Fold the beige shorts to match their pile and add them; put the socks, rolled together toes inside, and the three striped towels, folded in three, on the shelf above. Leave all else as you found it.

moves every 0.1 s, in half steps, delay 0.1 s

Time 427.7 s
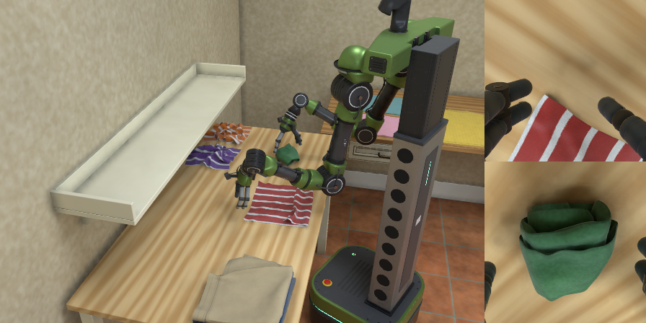C530 R550772755500600500583500555126t500426646i512573646m488573647e642745739 L491767636477597496479500598060t500539645i512462646m488462646e583749642

R504528501
R504530501
R504532501
R502532500
R502532500
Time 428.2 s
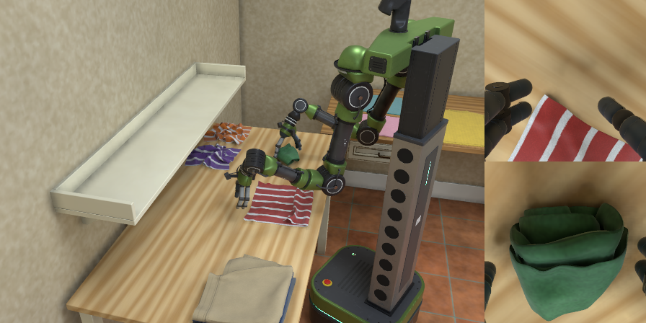C530 R550779755500600500583500555126t500426646i512573646m488573647e644746738 L491767636477597496479500598060t500539645i512462646m488462646e583749642

R502530500
R502520500
hold
hold
hold
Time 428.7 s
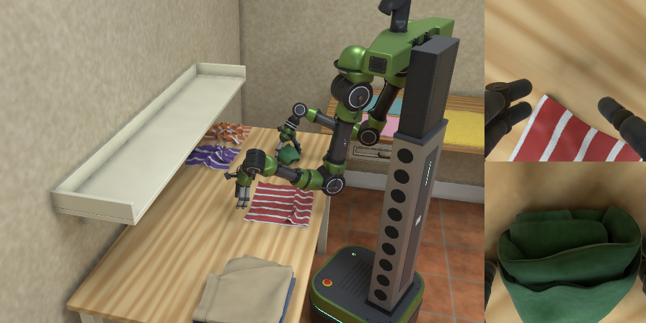C530 R550784755500600500583500555126t500426646i512573646m488573647e645746738 L491767636477597496479500598060t500539645i512462646m488462646e583749642

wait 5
R502498498t500501501i500498501
Rt500504502i500496502m500497501
R501498496t500504500i500495500m500496500
Rt500503499
Rm500497499
Rm500501500
Rt500504501i500497501m500497501
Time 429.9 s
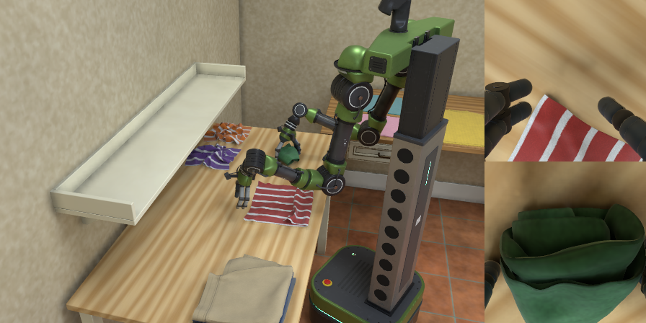C530 R550784754500600500583500555121t500430646i512567647m488568647e645746738 L491767636477597496479500598060t500539645i512462646m488462646e583749642

Rt500501500i500499500m500499500
Rt500504501i500497501m500496500
Rt500501499i500501499m500500499
R500500500t500503500i500498500m500500501
Rt500501499i500500499m500500499
Rt500502500i500498500m500498500
Rt500499500i500500499m500500499
Rt500501500i500499500
Rt500505501i500497501m500498501
R502498498t500502500i500498500m500497500
Rt500501500i500497500m500498500
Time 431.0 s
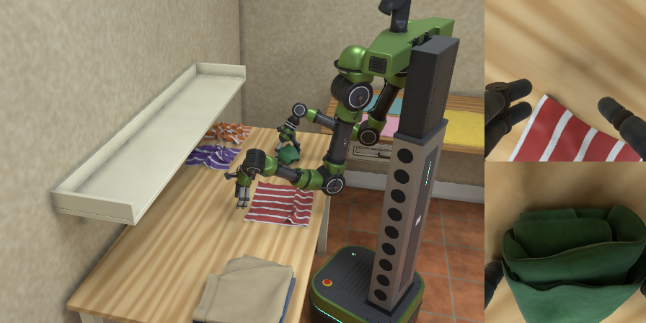C530 R550784754500600500583500555111t500436646i512563647m488565647e645746738 L491767636477597496479500598060t500539645i512462646m488462646e583749642

Rt500502500i500496500m500497500
Rt500500499i500499500m500501500
Rt500504500i500497500m500498500
Rt500499500i500499500m500501500
R500498500t500503500i500497500m500497500
Rt500500499i500501500
Rt500503500i500498500m500497500
Rt500502500m500497500
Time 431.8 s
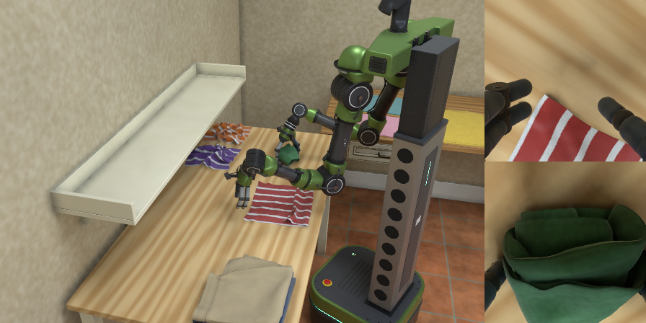C530 R549784754500600500583500555101t500441645i512558647m488560647e645746738 L491767636477597496479500598060t500539645i512462646m488462646e583749642

Ri500499500m500501500
Rt500505500i500497500m500498500
Rt500503500i500497500m500496500
R500500498i500497500m500497500
Rm500496500
Rt500503500i500498500m500499500
R502498500t500506500i500496500m500498500
hold
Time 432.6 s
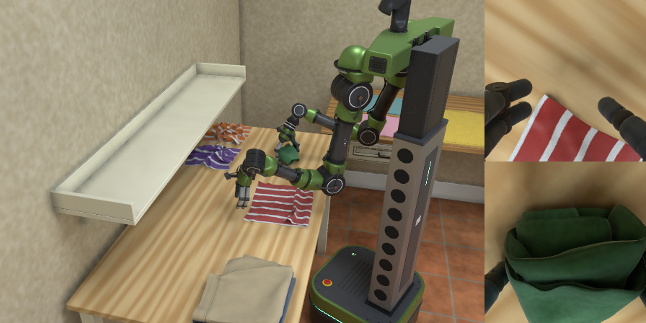C530 R549784754500600500583500555092t500445646i512554647m488555647e644746738 L491767636477597496479500598060t500539645i512462646m488462646e583749642

R502498500t500505500i500496500m500497500
Rt500504500i500496500m500496500
R500498498t500504500i500495500m500496500
Rt500504500i500495500m500496500
Rt500504500i500495500m500496500
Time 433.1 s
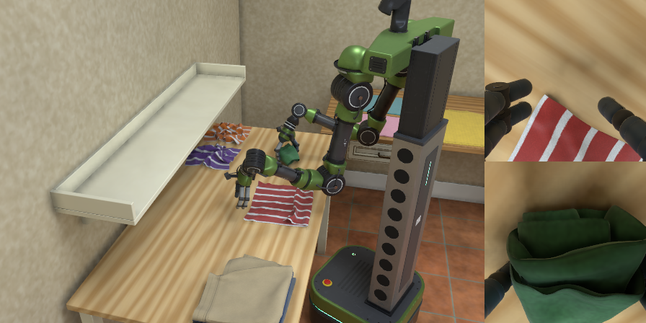C530 R549784754500600500583500555079t500453646i512548646m488551647e644746738 L491767636477597496479500598060t500539645i512462646m488462646e583749642

R500500500t500504500i500496500m500496500
Rt500504500i500496500m500496500
R500500498t500504500i500496500m500496500
R500498498t500504500i500496500m500496500
Rt500504500i500496500m500496500
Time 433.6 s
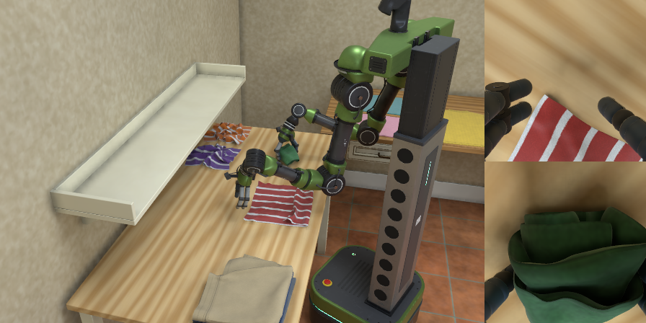C530 R548784754500600500583500555069t500459646i512543646m488546647e644746738 L491767636477597496479500598060t500539645i512462646m488462646e583749642

Rt500504500i500495500m500496500
R500500498t500504500m500496500
Rt500504500i500495500m500496500
Rt500504500i500496500m500496500
R500498500t500504499i500495499m500496499
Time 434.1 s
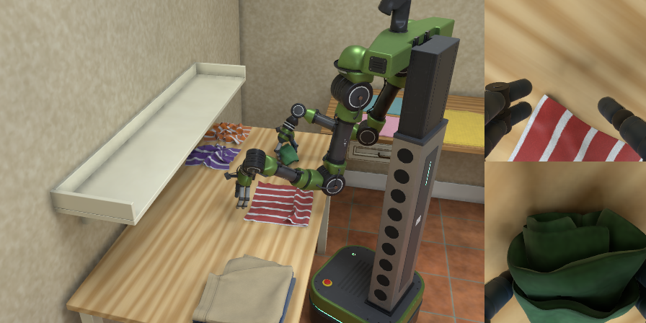C530 R548784753500600500583500555057t500464646i512536647m488540647e644746738 L491767636477597496479500598060t500539645i512462646m488462646e583749642

Rt500504499m500496499
R500498498t500504500i500496500m500496500
Rt500504500i500496500m500496500
Rt500504500
R500498500t500504500i500496500m500496500
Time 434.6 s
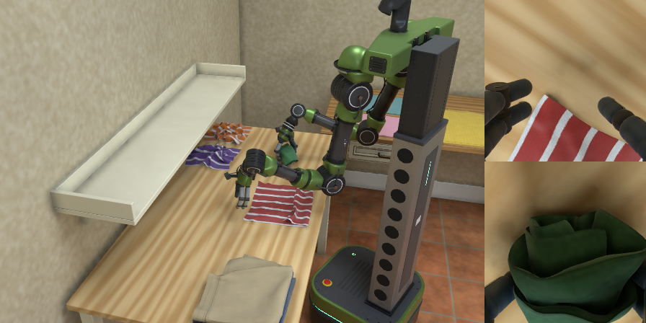C530 R548784753500600500583500555047t500470645i512532646m488535646e643746738 L491767636477597496479500598060t500539645i512462646m488462646e583749642

Ri500496500
Rt500503500i500496500m500496500
Rt500503499i500496500m500496500
Rt500503499
Rt500502500
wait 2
R502500500
R502502498t500503500i500497500m500498500
